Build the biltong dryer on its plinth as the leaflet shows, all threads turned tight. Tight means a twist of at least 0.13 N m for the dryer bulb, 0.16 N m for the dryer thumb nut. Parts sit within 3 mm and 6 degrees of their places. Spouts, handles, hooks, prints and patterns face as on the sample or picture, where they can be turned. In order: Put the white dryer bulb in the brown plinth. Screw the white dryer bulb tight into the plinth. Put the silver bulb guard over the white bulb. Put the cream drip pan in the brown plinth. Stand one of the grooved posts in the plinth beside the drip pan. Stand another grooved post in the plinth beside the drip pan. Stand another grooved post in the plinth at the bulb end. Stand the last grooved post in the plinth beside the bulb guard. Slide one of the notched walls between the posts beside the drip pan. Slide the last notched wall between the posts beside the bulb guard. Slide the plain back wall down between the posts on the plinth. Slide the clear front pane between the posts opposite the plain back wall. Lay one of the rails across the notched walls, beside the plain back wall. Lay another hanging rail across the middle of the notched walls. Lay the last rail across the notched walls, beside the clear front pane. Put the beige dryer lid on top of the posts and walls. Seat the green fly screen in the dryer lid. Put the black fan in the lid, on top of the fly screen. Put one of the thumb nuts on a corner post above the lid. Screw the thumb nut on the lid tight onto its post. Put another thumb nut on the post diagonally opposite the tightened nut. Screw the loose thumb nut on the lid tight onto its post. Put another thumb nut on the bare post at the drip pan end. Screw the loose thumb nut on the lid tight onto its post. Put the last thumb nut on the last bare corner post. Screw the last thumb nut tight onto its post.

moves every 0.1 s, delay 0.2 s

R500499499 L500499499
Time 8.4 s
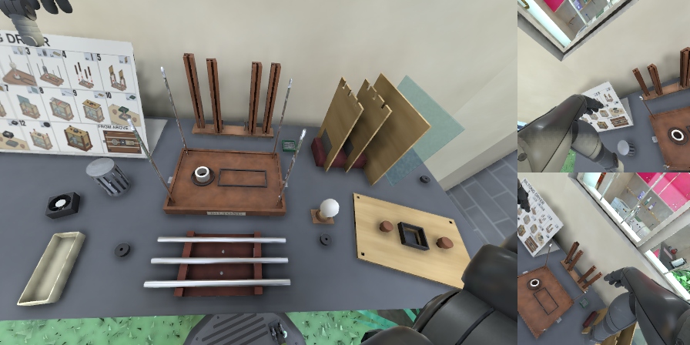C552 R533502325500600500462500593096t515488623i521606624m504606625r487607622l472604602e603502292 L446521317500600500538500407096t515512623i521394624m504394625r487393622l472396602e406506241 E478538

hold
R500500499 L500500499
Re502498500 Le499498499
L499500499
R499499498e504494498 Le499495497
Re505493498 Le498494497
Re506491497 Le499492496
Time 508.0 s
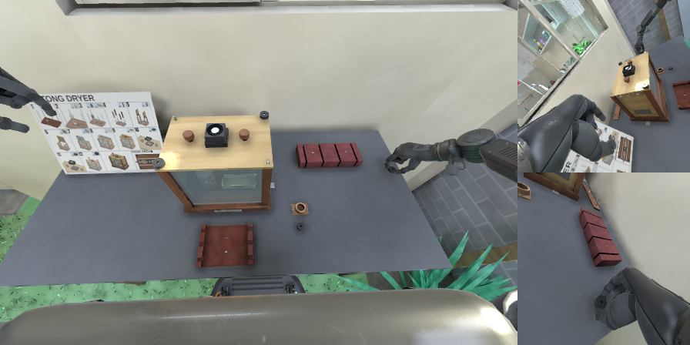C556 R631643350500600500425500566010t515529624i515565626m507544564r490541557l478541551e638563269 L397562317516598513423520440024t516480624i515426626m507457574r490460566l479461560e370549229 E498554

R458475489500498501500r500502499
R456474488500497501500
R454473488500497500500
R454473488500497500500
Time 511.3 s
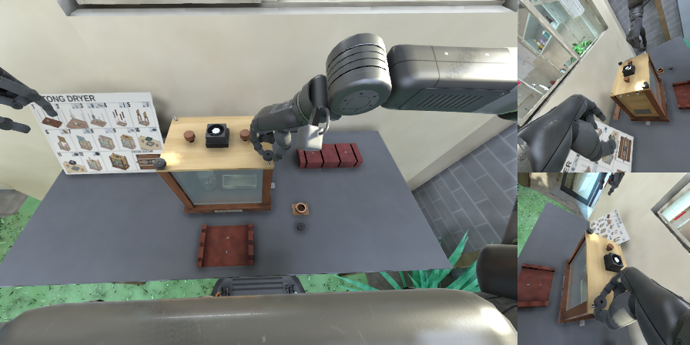C556 R512583315500600500411500545011t515529624i515565626m507545563r490543556l478542551e613536300 L397563318516598513423520440024t516480624i515426626m507457574r490460566l479461560e371549229 E498554

hold
R502500500
hold
R502500499500499500500
hold
R501499500i502490497
hold
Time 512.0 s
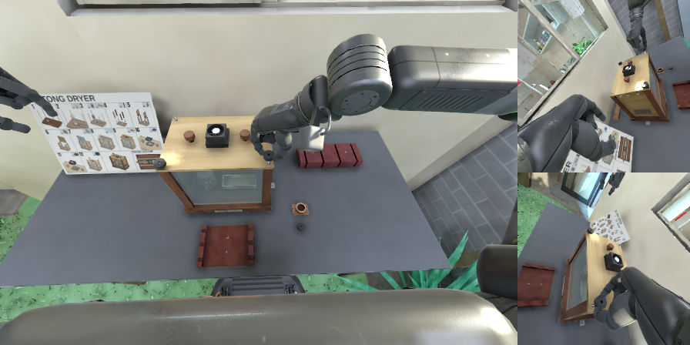C556 R512583315500600500410500544011t515529624i515565626m507545563r490543556l478542551e613536300 L397563318516598513423520440024t516480624i515426626m507457574r490460566l479461560e371549229 E498554

R501501499
R501503499
R502504499
R502504500
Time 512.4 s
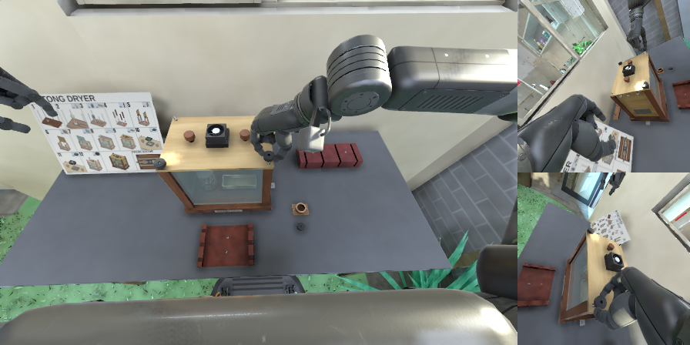C556 R512583315500600500410500544011t515528624i516564625m507545563r490543556l478542551e613536300 L397563318516598513423520440024t516480624i515426626m507457574r490460566l479461560e371549229 E498554

R501504500
R501504500
R501505499
R501504499
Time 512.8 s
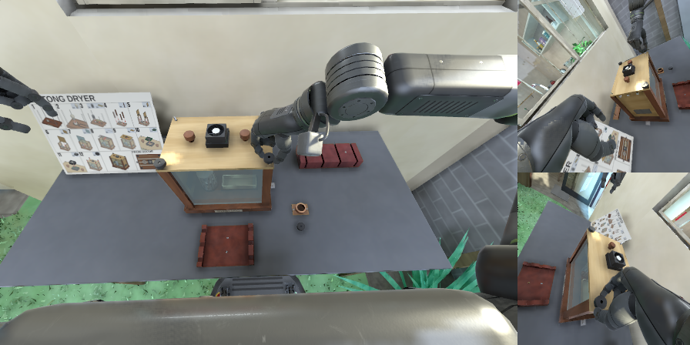C556 R512585315500600500410500545011t515528624i516564625m507545563r490543556l478542551e613537300 L397563318516598513423520440024t516480624i515426626m507457574r490460566l479461560e371549229 E498554

hold
R501500499
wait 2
Rt500504499i500495499
Rt501500500i500499500
Rt500499500i500501500
Rt500498500i500502500
Rt500498500i500502500
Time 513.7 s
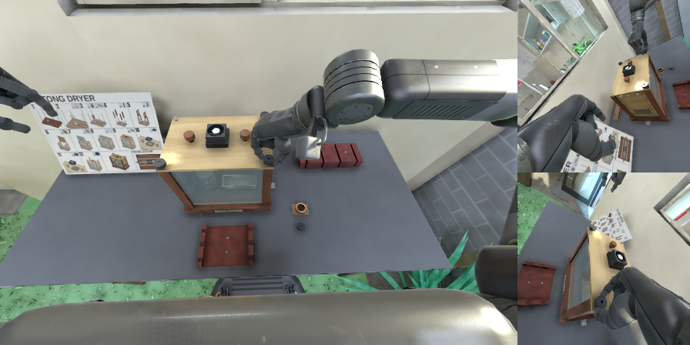C556 R512587315500600500410500544013t514527624i515566626m507545563r490543556l478542551e613538301 L397563318516598513423520440024t516480624i515426626m507457574r490460566l479461560e371549229 E498554

Rt500497500i500502500
Rt500495500i500505500m500499504r500498504l501498502
Rm500499506r500499503l500499503
Rm500500506r500498506l501498506
Rt501499500m500500506l500500504
R504500499m500500505r500500504l500499502
